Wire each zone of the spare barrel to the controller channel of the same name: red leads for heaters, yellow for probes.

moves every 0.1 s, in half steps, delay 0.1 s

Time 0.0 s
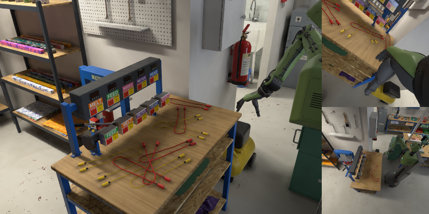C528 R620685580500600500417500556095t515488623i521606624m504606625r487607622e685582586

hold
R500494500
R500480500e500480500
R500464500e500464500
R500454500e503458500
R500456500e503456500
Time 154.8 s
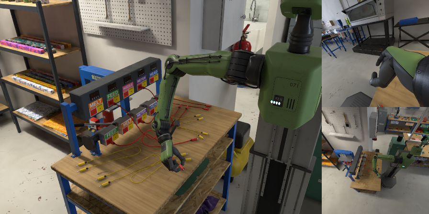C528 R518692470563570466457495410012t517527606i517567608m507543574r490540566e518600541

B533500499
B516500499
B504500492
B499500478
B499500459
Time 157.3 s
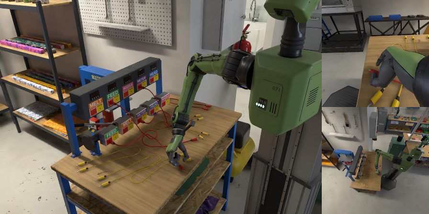C528 R520705495535582455422500438012t517527606i517567608m507543574r490540566e547605559

R501514498506508505500
R503526500511516509500
R503530500513518510500
R500528500512516507500
R498518499509510505500
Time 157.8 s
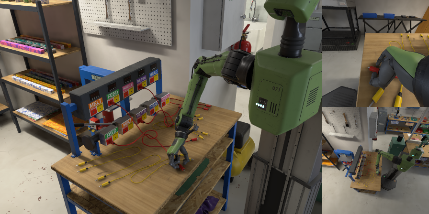C528 R520710495527587458416500446012t517527606i517567608m507543574r490540566e553609559

hold
hold
R500500500
Rt500504500i500496500
Rt500505500i500495500
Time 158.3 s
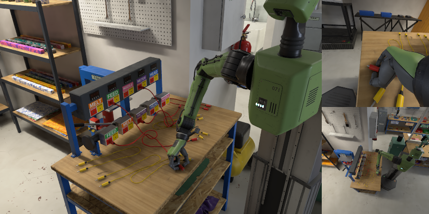C528 R520712495524588460414500449012t517527606i517567608m507543574r490540566e556611559

Ri501495500
Ri501495500
Ri501495500
Rt500501500i500499500
Rt501504498i501494497m500500499r500500499
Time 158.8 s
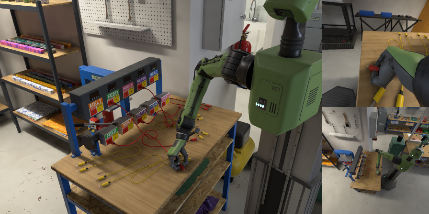C528 R520712495524588460414500449004t517532607i518560608m507543574r490540566e556611559

Rt501512494i502487493m500500497r500500497
R500498500498498499500t502516491i503483490
R500482500492488497500m500500497r500500497
R498466499488478493500t502516492i503484491m500500497r500500497
R498460499486474489500m500500497
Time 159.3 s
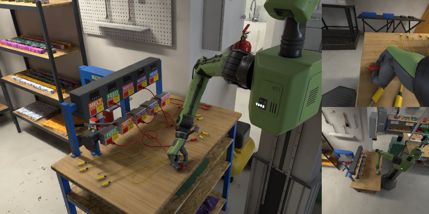C528 R520709495528587459417500444002t518534606i519558608m507543571r490540562e554609559

R500462500486478489500m500500497r500500497
R500476500488486493500
Rt502516491m500500497r500501497
hold
Ri503484489m500500497
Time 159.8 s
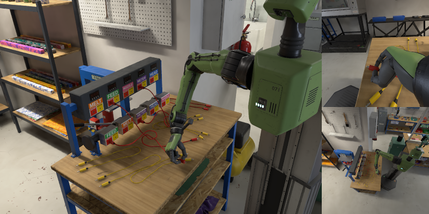C528 R520703495539581455425499433001t518534606i519558608m507543566r490541558e544603559

R495498496t502518489i503482487m500501498r500501499
R478480480491500493500t503519488i504480486m500501498
R457458464482502484500t503520488r500501499
R439442452479506478500m500501499r500501499
R426436445481510475500r500501499
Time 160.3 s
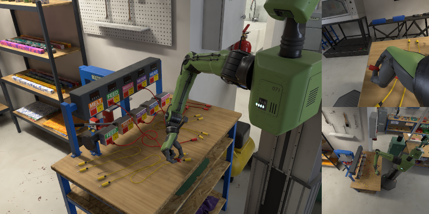C528 R516698491543575450425499434002t518534606i518558608m507544563r490542556e540602557

R417444443490520474500
R412460447500532474500
R418484459509544482500
R427506473517550491500
R437518489521552496500
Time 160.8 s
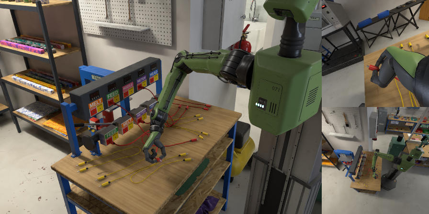C528 R493686476542564435411514457002t518534606i518558608m507545563r490543555e529599553

R446520501522552502500
R455522513523552503500
R460520522523552503500
R465518531523550506500
R470514538523550506500
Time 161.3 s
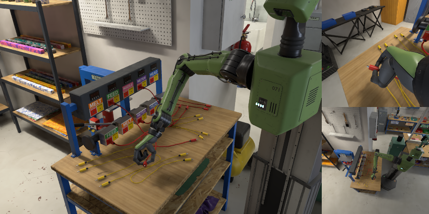C528 R479692479510577437402517505002t518534606i518558608m507545563r490543555e531603553

R477508543522552504500
R481502546522552504500
R486496547521552506500
R490492548521552506500
R493486548518554506500
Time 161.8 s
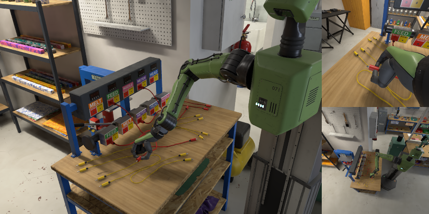C528 R472693491481587455415508552002t518534606i518558608m507545563r490543555e536610553

R496482548513554505500
R494478546511554506500
R494476543509554507500
R490476543508556509500
R487476543505556509500
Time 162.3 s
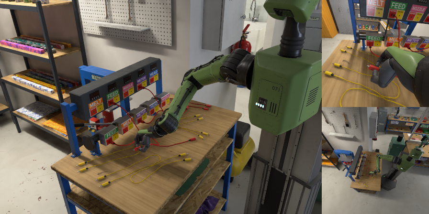C528 R470688504459589480450496586002t518534606i518558608m507545563r490543555e541620550

R484480543504556511500
R484484543504554511500
R480490545504554508500
R476496550505556507500
R474506553506556502500
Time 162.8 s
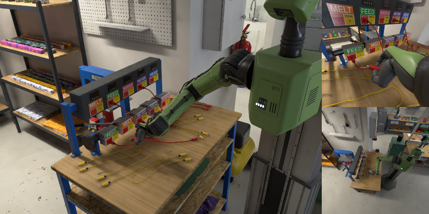C528 R465684517449585507498491600002t518534606i518558608m507545563r490543555e539631542

R476514557507556498500
R481522564508554493500
R487528569509552489500
R497534572508552483500
R506536571506548482500
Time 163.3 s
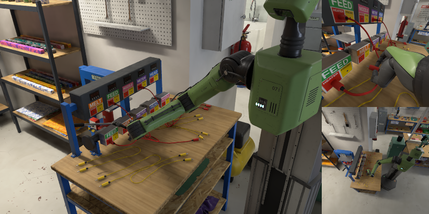C528 R460689532461586533541484590002t518534606i518558608m507545563r490543555e531639528

R492526562503532487500
R475512549499514494500
R478502528498504499500
R491500511
hold
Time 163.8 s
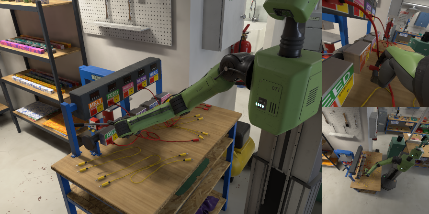C528 R457695546479589541560478577002t518534606i518558608m507545563r490543555e521639520

hold
hold
hold
R498500499500500500500
hold
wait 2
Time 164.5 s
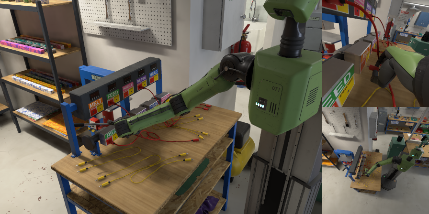C528 R457695547479589541560479577002t518534606i518558608m507545563r490543555e521639520

R495498503498496499500
R491498508500494497500
R490498510498494499500
R489500507
R491500505499500502500
R492500504
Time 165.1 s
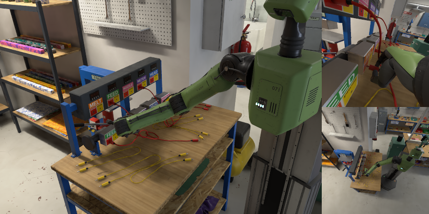C528 R455695548478589540557479579002t518534606i518558608m507545563r490543555e520638520

R489500504499500502500
R488500506
R489500504499500502500
hold
hold
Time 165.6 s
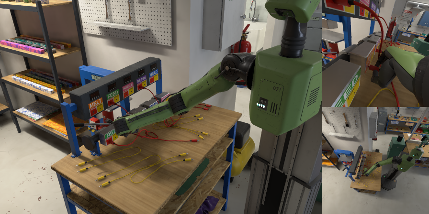C528 R454695549478589539558480579002t517534606i518558608m507545563r490543555e519637519

hold
hold
hold
R488500506
R484500508497498500500
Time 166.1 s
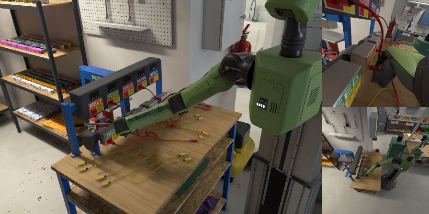C528 R454695549477589539558480579002t517534606i518558608m507545563r490543555e519637519

R481500508
R479500511498500503500
R476502512
R475502513496498502500
R480502510
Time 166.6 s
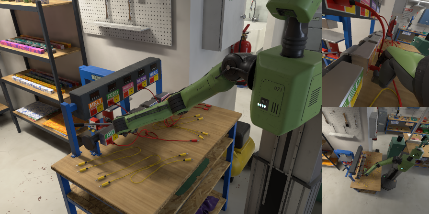C528 R452695550476589538559482579002t516535605i518559608m507545563r490543555e518637518

hold
hold
hold
R491500505501498498500t504517490i504480488m500500501r500500501
R499500502502498497500t503508497i502490494m500499505r500499505
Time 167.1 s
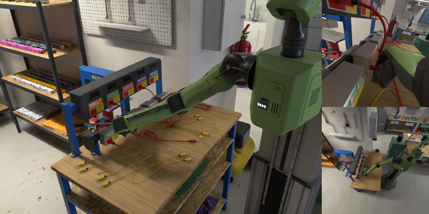C528 R452695550476590537559483579001t515535605i518559608m507545563r490543555e517637518

R500500500t502498500i500503498m500498508r500498508
R498496499t501493502i499507500m500500506r500500507
R506478489504500498500t501492502i499508500m500501504r500499505
R517460478508498496500t501494501m500501503r500499503
R530458468513492500500t500499499i499504500m500499504
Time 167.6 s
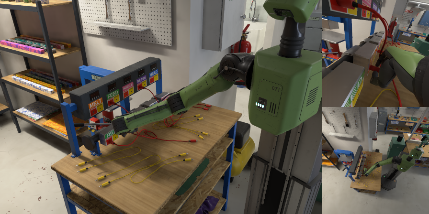C528 R452693549477589539558480579010t517529607i518565608m507544571r490542564e519637520

R538464464512482507500t500501499i500502500
R524468466509468515500i500500501r500500501
R503468467504456518500i500498500
R478468457499446514500
R459468448495444509500
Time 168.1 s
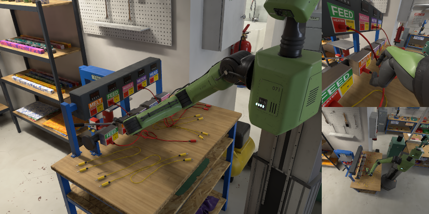C528 R458683540461583540541477588012t517528606i517568608m507543574r490540566e529635532

R439470452495444506500i500499500
R428474462498444506500
R438482475499452504500
R455490486501462506500
R477498494499478504500
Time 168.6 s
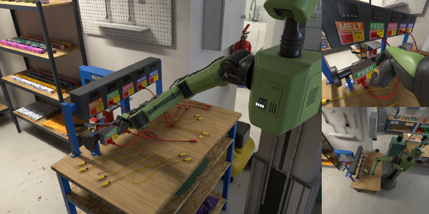C528 R442676529443581513495481598011t517528606i517566608m507543574r490540566e529626540

hold
R500500497
hold
hold
hold
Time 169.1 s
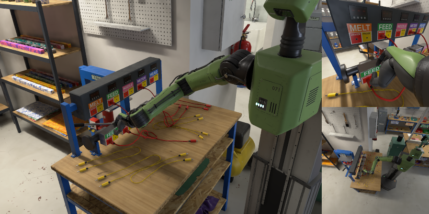C528 R439676528440580507486481597011t517528606i517566608m507543574r490540566e529624542

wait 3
B497500501
B488500507
B474500514
B461499522
R509496505 B450499528
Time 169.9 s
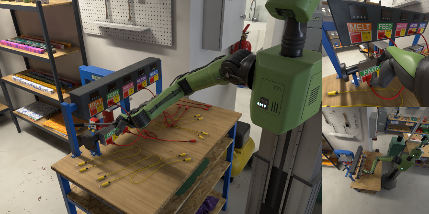C528 R440676527440580506485481597011t517528606i517566608m507543574r490540566e531624543

B442498532
B437498533
R498500499500498500500 B436498534
B438498533
B443498531
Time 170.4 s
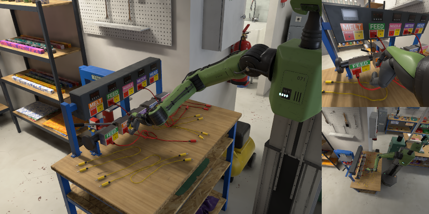C528 R458676528440580499473481594011t517528606i517566608m507543574r490540566e545623554

B451499527
B462499520
R497502498 B474499514
R497502498 B488500507
B493500506
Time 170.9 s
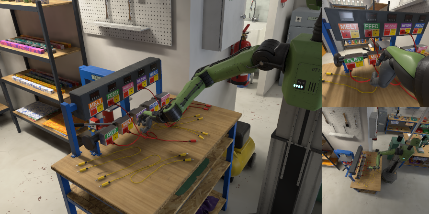C528 R471675529440580493464481592011t517528606i517566608m507543574r490540566e555623563

B488500516
R500500497 B476499532
B465498547
R508494503 B456497557
B449497564
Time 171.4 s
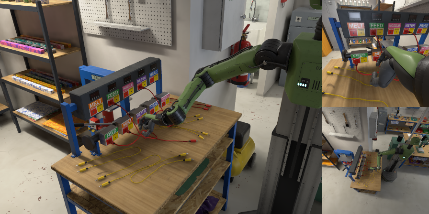C528 R474676520441580488456481588011t517528606i517566608m507543574r490540566e555623562

B444496570
R498502499 B442496574
B442496575
B444496571
B448496567
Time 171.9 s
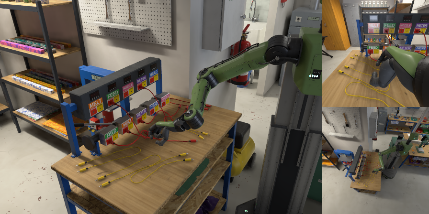C528 R491675498446580473435481574011t517528606i517566608m507543574r490540566e558624559

B455497558
R498502499 B464498546
B474499532
R497502498 B485499519
R498502499
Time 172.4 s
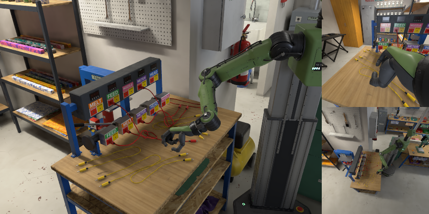C528 R506675485453580463422481560011t517528606i517566608m507543574r490540566e560623558

R498502499
hold
hold
hold
hold
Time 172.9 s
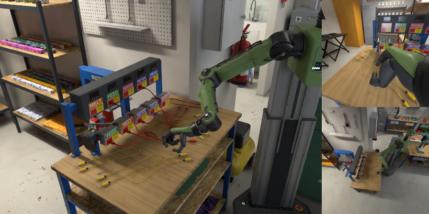C528 R507676484453580463421481559011t517528606i517566608m507543574r490540566e560623558

hold
hold
hold
hold
hold
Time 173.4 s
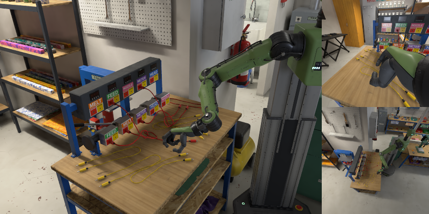C528 R507676484453580462421481559011t517528606i517566608m507543574r490540566e560623557

R500506500e500508500
R500522500e500522500
R500540500e502538501
R501552498e503548500
R501554498e503550500
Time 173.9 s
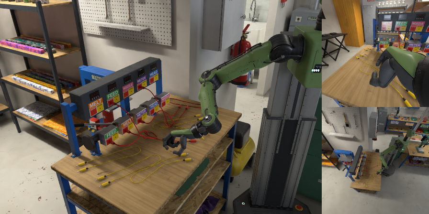C528 R507680484453580462421481558011t517528606i517566608m507543574r490540566e560627558

R501548498e500546500
R501536498e497540500
R501518498e497524500
hold
hold
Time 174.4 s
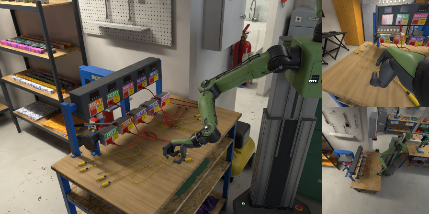C528 R507691484453580462421481559011t517528606i517566608m507543574r490540566e560639557

hold
hold
R498504483500484500500t500499500i500501500
R494508465498466499500
R490510454496456499500
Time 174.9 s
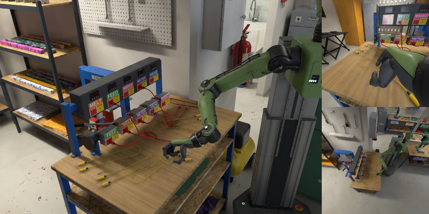C528 R507691483455580460419482555011t517528606i517566608m507543574r490540566e560638558

R487510449492452497500
R487510452492450497500
R489508456491452495500
R491506465491454495500
R494504472491454495500
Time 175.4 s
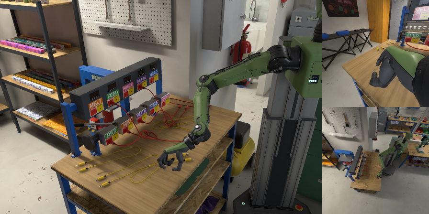C528 R505693470478578441403486518012t517527606i517567608m507543574r490540566e557632559

R498500480492454494500
R501500486494456495500
R505498494494456495500
R507496501495456493500
R510492510495456493500
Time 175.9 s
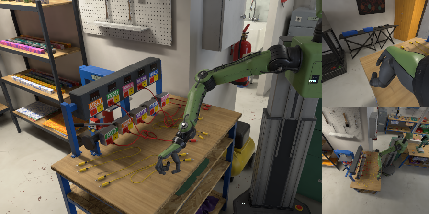C528 R505694465505575434402490482012t517527606i517567608m507543574r490540566e554626559

R515492520493458492500
R519488530495458493500
R523488538495456493500
R526486545498456493500
R528484555498456493500
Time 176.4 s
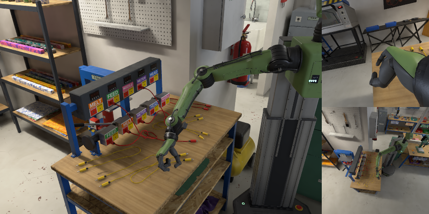C528 R509692470535571438416494446012t517527606i517567608m507543574r490540566e553621559

R530482566498454493500
R532482576498454493500
R536482587499454494500
R539484596498454496500
R540488602498456496500
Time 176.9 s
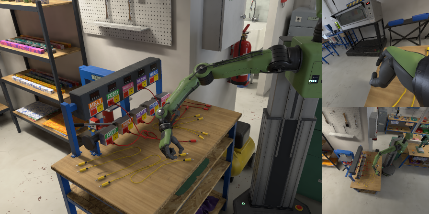C528 R518687490562567459447497415012t517527606i517567608m507543574r490540566e552618560

R540494605498458499500
R540506605500462503500
R540516605501466506500
R540530602504472508500
R538542598503476512500
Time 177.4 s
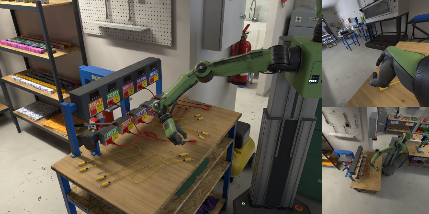C528 R528688518571568482480495402012t517527606i517567608m507543574r490540566e553616564

R537552592505480516500
R536558587506484518500
R532556576506488518500
R524546560508492516500
R514528534505494509500
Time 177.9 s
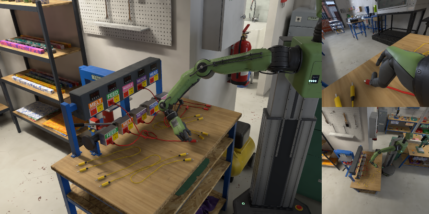C528 R537701542562578496496498400012t517527606i517567608m507543574r490540566e555616573

R506510512502498504500
hold
hold
hold
hold
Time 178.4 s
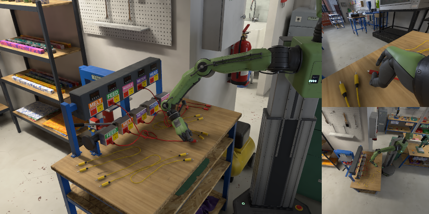C528 R539705547559581499498500400012t517527606i517567608m507543574r490540566e556616575

hold
R500498500
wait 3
R500514500499502504500
R503528500500504510500
R504532501500506510500
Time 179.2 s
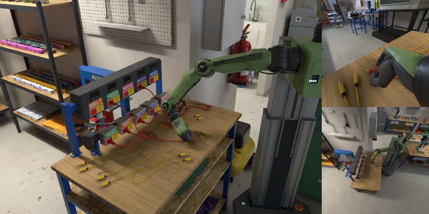C528 R538706547558582499498500400012t517527606i517567608m507543574r490540566e556616575

R504528501501506508500
R503518500501502506500
R501508498500500503500
hold
hold
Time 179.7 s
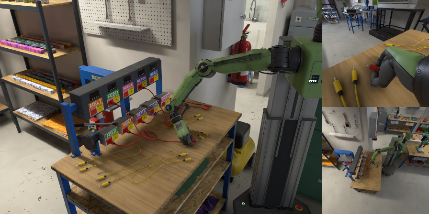C528 R539712547552585497494500400012t517527606i517567608m507543574r490540566e558617577

Rm499500500
Rt500504500i500496500
Rt500505500i500495500
Ri500495500
Ri501495500
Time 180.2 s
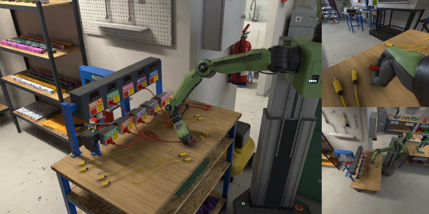C528 R539712547552585497494500400007t517531606i518564608m506543574r490540566e558617577

Ri501495500
Rt500501500i501494500
Rt500500499i500497498
Rt501509496i501490494m501500498r500500497
Rt502516492i503485490m501500497
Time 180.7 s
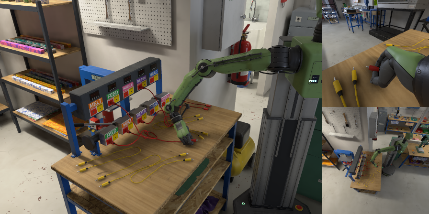C528 R539712547552585497494500400004t517531606i518559609m506543574r490540566e558617577

Rt502518492i503484491m500500497r500500497
R500498500m500500497r500500497
R504490501499496494500m500500497r500500497
R507478501499492492500t503516491m500500497r500500497
R510470500500490487500m500500497r500500497
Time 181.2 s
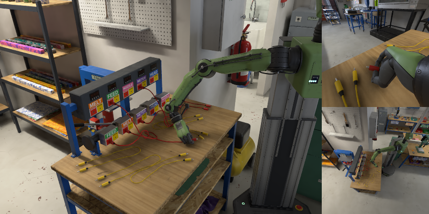C528 R540711547554584498496500400001t516534606i520558607m506543569r490540561e557617577

R511466499500490487500
R511470499500492487500m500500497r500501497
R510476500499496489500
R507486501
R503494500500500497500m500501498r500501499
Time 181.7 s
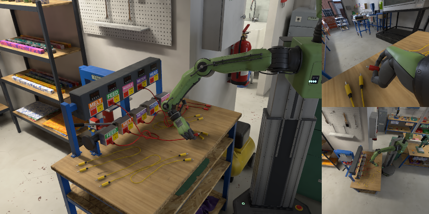C528 R542703547563578501503499400001t517534606i520558607m506543565r490541557e555615574

hold
R500500500
hold
R500492500
R500478500e500480500
R500464500e500464500
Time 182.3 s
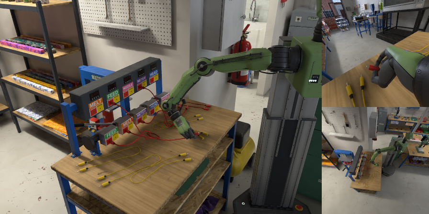C528 R542702547563577501503499400002t517534606i520558607m506544563r490542556e555614574

R502450501e498456499
R503440500e498452496
R503444500e500452497
R503448500e500454500
R504452501e500456500
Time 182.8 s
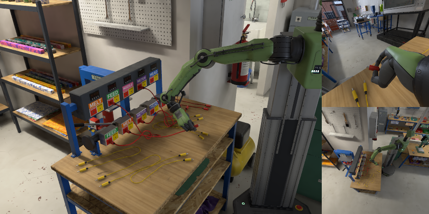C528 R542689547564577501504499400002t517534606i520558607m506544563r490542556e555603574

R504452501e500454500
R503452500e500454500
R503452500e500454500
R503456500e500456500
R503466500e502458504
